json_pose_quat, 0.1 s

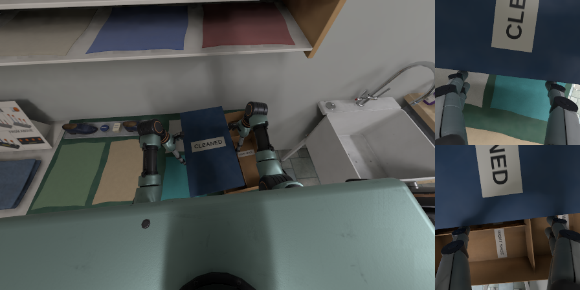R 490 -137 141, -3 29 -96, 100 4 -2, 126, tips 0 -75 146, 12 74 147, -12 74 147. L 456 150 140, 3 -29 -96, -98 -18 3, 126, tips 0 75 145, 12 -74 147, -12 -74 147. Base. Head -6 63. Camera 117 -8 835, 45 -4 -89, -10 -100 0
{"right": {"position": [0.490, -0.137, 0.141], "rotation": [0.114, -0.685, -0.713, -0.096], "gripper": 0.126, "thumb": [0.000, -0.075, 0.146], "index": [0.012, 0.074, 0.147], "middle": [-0.012, 0.074, 0.147]}, "left": {"position": [0.456, 0.150, 0.140], "rotation": [0.106, 0.762, -0.630, 0.105], "gripper": 0.126, "thumb": [0.000, 0.075, 0.145], "index": [0.012, -0.074, 0.147], "middle": [-0.012, -0.074, 0.147]}, "base": [0.000, 0.000, 0.000], "head": [-0.098, 1.099]}

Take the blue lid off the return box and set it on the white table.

{"right": {"position": [0.490, -0.135, 0.142], "rotation": [0.114, -0.686, -0.712, -0.098], "index": [0.012, 0.075, 0.147]}, "left": {"position": [0.456, 0.150, 0.141], "rotation": [0.107, 0.764, -0.627, 0.107]}, "base": [0.000, 0.004, 0.000]}
